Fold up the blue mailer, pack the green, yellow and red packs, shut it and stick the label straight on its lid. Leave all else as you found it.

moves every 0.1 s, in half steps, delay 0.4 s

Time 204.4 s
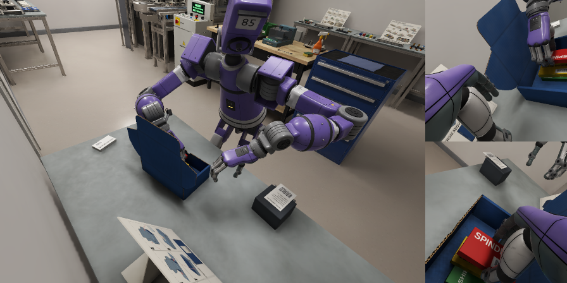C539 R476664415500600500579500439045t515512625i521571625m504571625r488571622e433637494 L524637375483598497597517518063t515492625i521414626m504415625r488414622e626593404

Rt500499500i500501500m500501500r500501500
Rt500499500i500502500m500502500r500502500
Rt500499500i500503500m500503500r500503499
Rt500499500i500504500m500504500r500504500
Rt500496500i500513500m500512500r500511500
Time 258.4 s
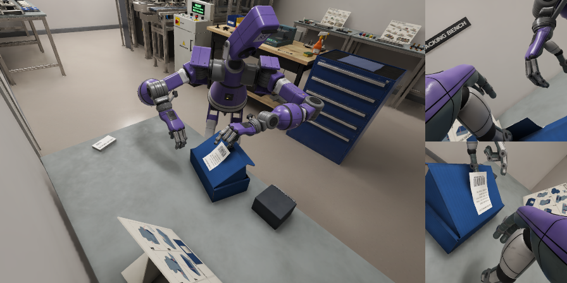C539 R474646430503600495565494424060t515509625i521584625m504585626r487585622e430636506 L523637414443574465563567539042t515492625i515415626m507457574r490460566e631621476

R442474557494524495500
R448476550496522496500e473400611
R461482537498516496500
R480490520
hold
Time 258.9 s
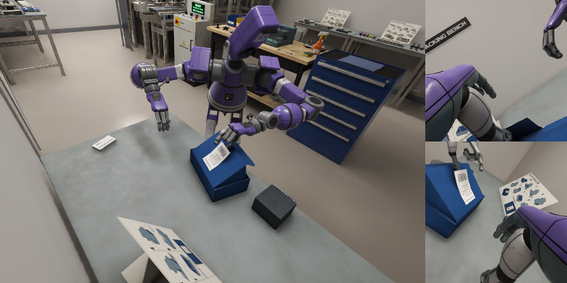C539 R457637446506599487545485412062t515508624i521585625m504586626r487586622e417628531 L523637414443574465563567539042t515492625i515415626m507457574r490460566e631621476

hold
hold
hold
hold
R500498500 L500500502
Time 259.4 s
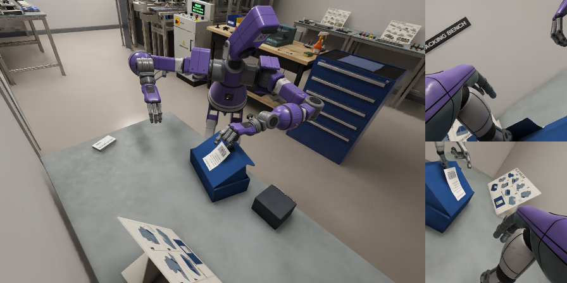C539 R450634452507599484536483408062t515508624i521585625m504586626r487586622e413610549 L523637414443574465563567539042t515492625i515415626m507457574r490460566e631621476

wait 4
R500500498 L502500498 B500501498
R502500494500498500500 L504498498500498500500 B500502496
R503500490 L508498497 B499503494
R505500488498496500500 L510500495500496500500 B498504492
R505500486 L510500495500496500500 B498505490
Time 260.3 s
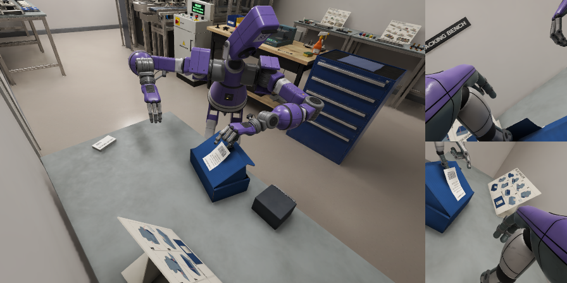C539 R450634452506599484536483408062t515508624i521585625m504586626r487586622e413610548 L523637414443574465563567539042t515492625i515415626m507457574r490460566e631621476

R507500483500496500500 L512502495500496500500 B498506489
R508500479502494500500 L515502493500494500500 B498507487
R508500475500494500500 L517500493500494500500 B498508485
R510500473500494500500 L519500492500494500500 B497508483
R512500471500492500500 L519500490500492500500 B497509482
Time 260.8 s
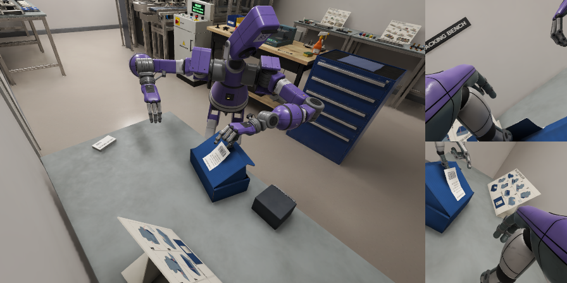C539 R450634452506598483536482408062t515508624i521585625m504586626r487586622e415616547 L523637414443574465563567539042t515492625i515415626m507457574r490460566e631622475

R512500471500492500500 L519500490500492500500 B497510481
R511500467500492502500 L523500490500492500500 B497511479
R513500467500492502500 L525500490500490500500 B496511479
R513500467500490500500 L523500490500490500500 B496511478
R513500465498490500500 L523500488500490500500 B496511477
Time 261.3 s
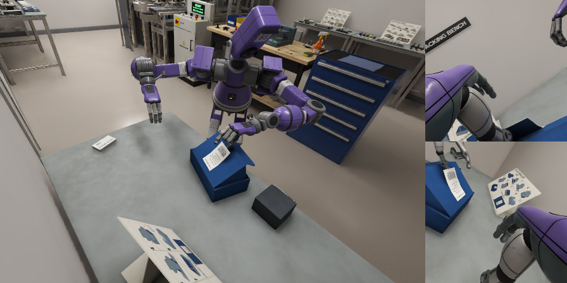C539 R450634452507598484536483408062t515508624i521585625m504586626r487586622e420625544 L523637414443574465563567539042t515492625i515415626m507457574r490460566e632624473

R513500463498492500500 L525500488500492500500 B496512477
R513500463500492500500 L527502488500490500500 B496512476
R513500463500490500500 L527498488500490500500 B496512475
R513500463500490500500 L525500488500490500500e515500509 B496512476
R513500463500490500500 L525500488500490500500 B496512476
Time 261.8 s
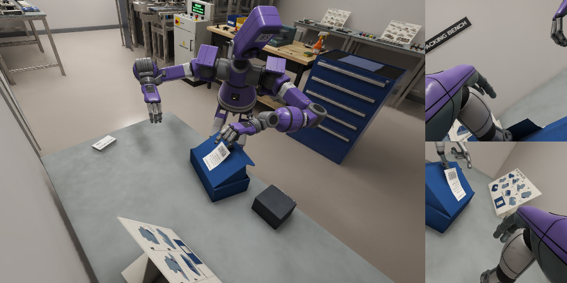C539 R450634452507599484537483409062t515508624i521585625m504586626r487586622e427630542 L523637414443574465563567539042t515492625i515415626m507457574r490460566e634627469

R515500463500490500500 L525502490500490500500 B496512476
R513500465500492500500 L525500490500490500500 B497512477
R511500465500492502500 L523500488500492500500 B497512478
R511500467498492502500 L523500488500492500500 B496511479
R512500469498492500500 L521500490500492500500 B496510480
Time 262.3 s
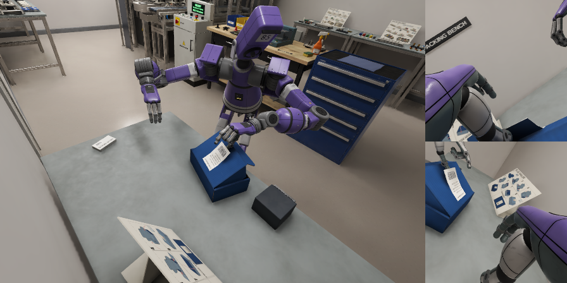C539 R450634452507599484537483409062t515508624i521585625m504586626r487586622e436631542 L523637414443574465563567539042t515492625i515415626m507457574r490460566e636628465

R510500473500492500500 L519500492500492500500 B497510480
R510500473500492500500 L519500490500492500500 B497509482
R510500473500494500500 L517500491500494500500 B497508484
R508500477500494500500 L516500495500494500500 B498507485
R507500481500496500500 L514500495500494500500 B498507487
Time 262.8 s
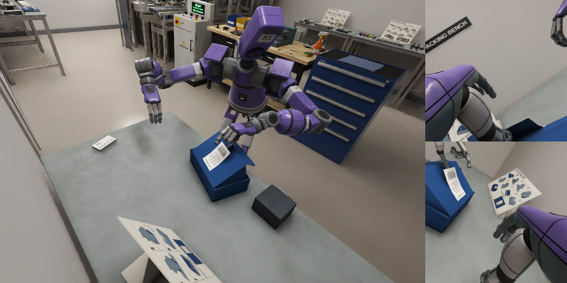C539 R451634451506598484536483409062t515508624i521585625m504586626r487586622e443630542 L524637414443574465563567539042t515492625i515415626m507457574r490460566e637630461

R507502481500496500500 L511502493 B498506489
R505498484498496500500 L510500495500496500500 B498505490
R503498490 L508500497 B499504492
R502500494500498500500 L504500498 B499503495
R502502494 L504500498 B499502497
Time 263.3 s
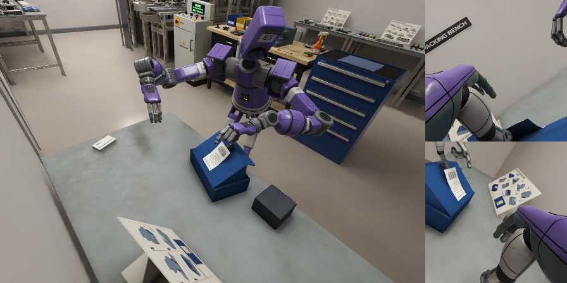C539 R450634452507599484536483408062t515508624i521585625m504586626r487586622e449629541 L523637414443574465563567539042t515492625i515415626m507457574r490460566e638631458

L502500500500498500500
hold
L498500500
hold
hold
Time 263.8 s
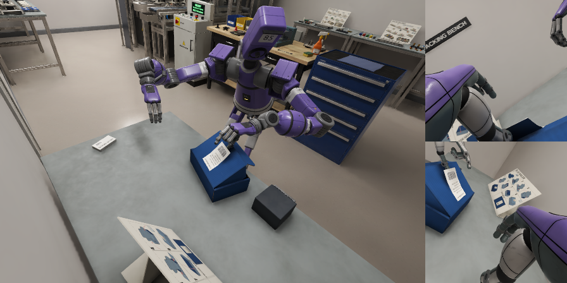C539 R450634452507598484536483409062t515508624i521585625m504586626r487586622e451628541 L524637414443574465563567539042t515492625i515415626m507457574r490460566e639631457

R545498506492498501500t500503500i500497500m500498500r500498500 L502502502t500499500i500501500
R589498511482496501500t500508500i500492500m500492500r500492500 L502504502t500493500i500507500
R608496515478496502500t500512500i500487500m500488500r500488500 L504504504t500489500i500511500
R610496515478496500500t500511500i500488501m500488500r500488500 L504504502t500489500i500511500
R607496513480494500500t500510500i500488500m500487500r500488500 L504504502t500491500i500512500
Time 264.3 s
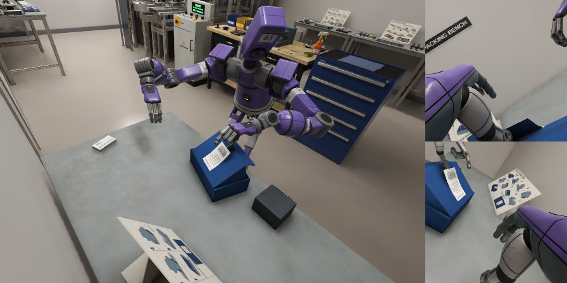C539 R451634452507598484536483408062t515508624i521585625m504586626r487586622e451628541 L524637414443574465563567539042t515492625i515415626m507457574r490460566e638631457

R607498513480494500500t500510500i500489500m500488500r500488500 L504504502t500491500i500513500
R610498515480494500500t500510500i500493500m500494500r500495500 L504504504t500491500i500506500
R608498515480494500500t500504500i500496500m500495500r500495500 L504504502t500490500i500506500
R605498514480494502500t500502500i500499500m500499500 L504504502t501492498i502511497m500500499r500500499
R607498511478496502500t501506498i500496499m500496499 L504506502t500499500i500503500m499500500r501500500
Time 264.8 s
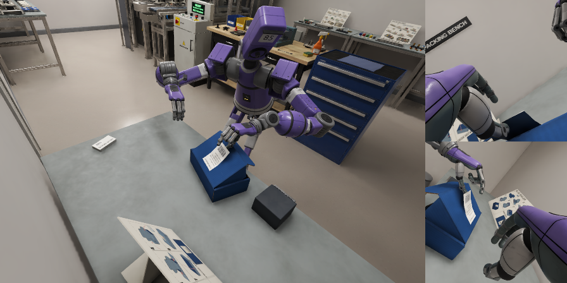C539 R477633455506594467540467414034t515521625i521570626m504571626r487572622e451639549 L524638415443574465563567540024t515480625i515427626m507457574r490460566e639631457

R607500509478496500500t500502500i500499500m500499500 L504506502t501495499i501506499r501500500
R607502505480494500500t500501500 L504504502t501485496i502512496m500500498r500500498
R599512488480494502500i500502500m500501500 L504504504t500498500i500500499m500500501r499500500
R592522471480496502500 L502504504t500504501i499493501
R580532447484496501500 L502504502t499509502i498489503
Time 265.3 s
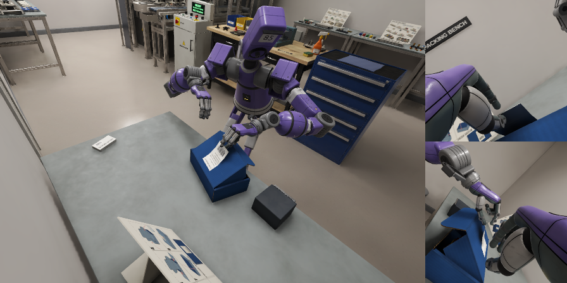C539 R506632458507586449544452424017t515530624i521562625m504563626r487563622e456647548 L526639415443574465563567539004t515468624i516442624m506457573r490460566e641632458

R567540432490496501500 L504504502t500505501i499494502r500500501
R551540432 L504506502i500498501
R538534443498500500500 L504504502t500499500
R521520466 L502502502t500499500
hold
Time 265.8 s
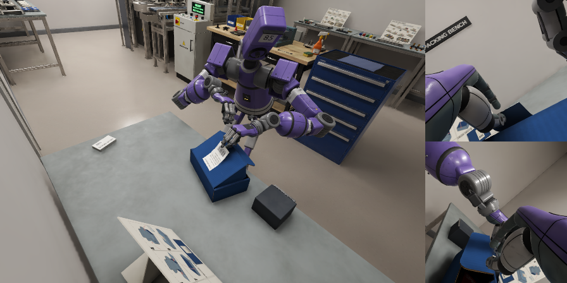C539 R532636453509576435547439436016t515531624i521562625m504562625r487563622e470659536 L526640416443574465563567539004t515467624i516439625m506457575r490460566e642632459

hold
Lt500501500
hold
hold
R492514497
